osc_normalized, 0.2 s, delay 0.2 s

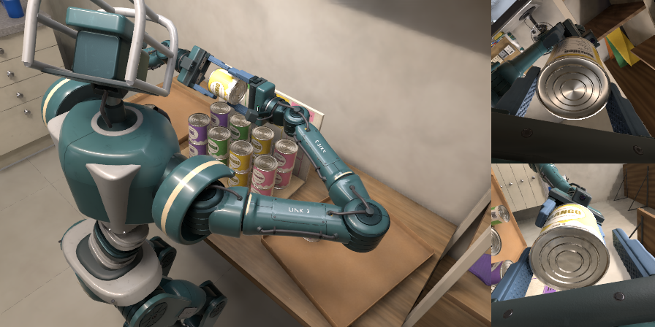R 366 -15 389, -1 100 -1, 0 1 100, 88. L 363 34 387, -1 -100 -1, 65 -1 76, 74. Base. Camera -258 -561 914, 57 44 -70, 66 -75 7

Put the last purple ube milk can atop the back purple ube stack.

[0.007, -0.243, -0.053, -0.078, -0.032, 0.013, -0.59, 0.048, 0.001, -0.039, 0.149, 0.001, 0.001, -0.16, 0.000, 0.000, 0.000]
